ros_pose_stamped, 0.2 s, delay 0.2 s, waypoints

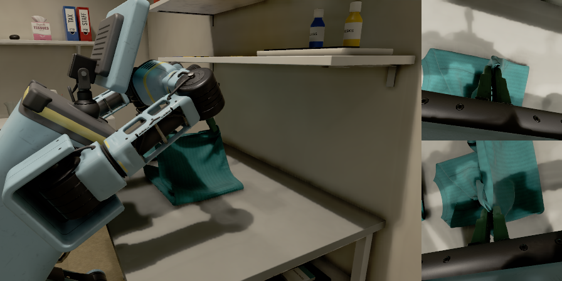R 405 61 983, 46 5 -88, 1 -100 -6, 7. L 598 59 985, 43 4 -90, 0 -100 -5, 4. Base. Camera 54 -857 1236, 48 83 -27, 86 -50 0
right_pose: {position: {x: 0.4052, y: 0.0615, z: 0.9827}, orientation: {x: -0.971, y: 0.001, z: -0.239, w: 0.028}}
right_gripper: {position: 0.0069}
left_pose: {position: {x: 0.5981, y: 0.0586, z: 0.9854}, orientation: {x: -0.975, y: 0.008, z: -0.221, w: 0.024}}
left_gripper: {position: 0.0039}
base: {forward: 0.0000, left: 0.0000, turn_left: 0.000}

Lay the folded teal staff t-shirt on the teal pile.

right_pose: {position: {x: 0.4051, y: 0.0612, z: 0.9828}, orientation: {x: -0.971, y: 0.001, z: -0.239, w: 0.028}}
right_gripper: {position: 0.0047}
left_pose: {position: {x: 0.5982, y: 0.0581, z: 0.9853}, orientation: {x: -0.976, y: 0.007, z: -0.218, w: 0.027}}
left_gripper: {position: 0.0000}
base: {forward: 0.0000, left: 0.0211, turn_left: 0.000}
